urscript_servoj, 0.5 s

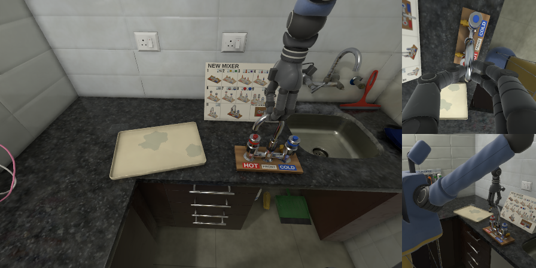R joints 147 48 -134 129 -70 29 -18, 575 -299 267, 0 1 -100, -100 -1 0, 11, tips 0 -18 175, 15 16 177, -15 15 177. Torso joints 660. Base. Head -6 44. Camera 137 -15 619, 71 -7 -70, -10 -99 0
servoj([2.5671, 0.8340, -2.3309, 2.2574, -1.2186, 0.5041, -0.3167])
rq_move(236)
set_thumb([0.000, -0.018, 0.175])
set_index([0.015, 0.016, 0.177])
set_middle([-0.015, 0.015, 0.177])
set_torso([0.660])
set_base([0.000, 0.000, 0.0000])
set_head([-0.1021, 0.7657])

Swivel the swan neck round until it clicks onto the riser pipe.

servoj([2.5667, 0.8994, -2.2833, 2.3145, -1.2806, 0.4983, -0.9906])
rq_move(255)
set_thumb([0.000, 0.013, 0.158])
set_index([0.015, -0.010, 0.165])
set_middle([-0.015, -0.010, 0.165])
set_base([0.000, 0.000, -0.0003])
set_head([-0.1003, 0.7658])
